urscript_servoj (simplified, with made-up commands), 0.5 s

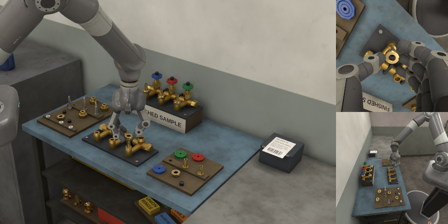R joints 35 40 48 117 -56 51 -139, 522 41 108, -3 1 -100, -97 26 3, 26, tips 0 -25 176, 30 20 177, 0 24 178, -30 20 177. Torso joints 808. Base. Camera 324 -1283 917, 22 85 -48, 97 -24 2
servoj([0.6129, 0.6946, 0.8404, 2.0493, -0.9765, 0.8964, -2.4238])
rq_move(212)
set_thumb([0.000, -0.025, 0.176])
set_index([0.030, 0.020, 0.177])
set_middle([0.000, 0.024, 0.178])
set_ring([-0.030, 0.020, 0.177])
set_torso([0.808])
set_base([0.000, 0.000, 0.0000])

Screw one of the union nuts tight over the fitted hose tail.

servoj([0.5528, 0.7266, 0.7683, 2.0784, -1.0456, 0.7941, -2.3006])
rq_move(237)
set_thumb([0.000, -0.022, 0.174])
set_middle([0.000, 0.019, 0.177])
set_base([0.000, 0.000, -0.0006])
